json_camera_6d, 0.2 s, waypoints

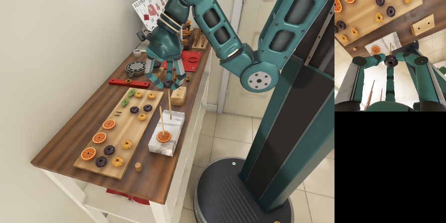R 1 -88 562, 6 73 68, 95 -26 19, 30, tips 0 -22 152, 21 12 152, -21 12 152. Base. Camera 1356, -7 -73 -69
{"arm": {"position": [0.001, -0.088, 0.562], "rotation": [-0.313, -0.637, 0.704, 0.948, -0.257, 0.189], "gripper": 0.030, "thumb": [0.000, -0.022, 0.152], "index": [0.021, 0.012, 0.152], "middle": [-0.021, 0.012, 0.152]}, "base": [0.000, 0.000, 0.000]}

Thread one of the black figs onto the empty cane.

{"arm": {"position": [0.001, -0.081, 0.568], "rotation": [-0.314, -0.636, 0.705, 0.948, -0.258, 0.189], "gripper": 0.016, "thumb": [0.000, -0.016, 0.150], "index": [0.014, 0.008, 0.149], "middle": [-0.014, 0.008, 0.149]}, "base": [0.000, 0.000, 0.000]}
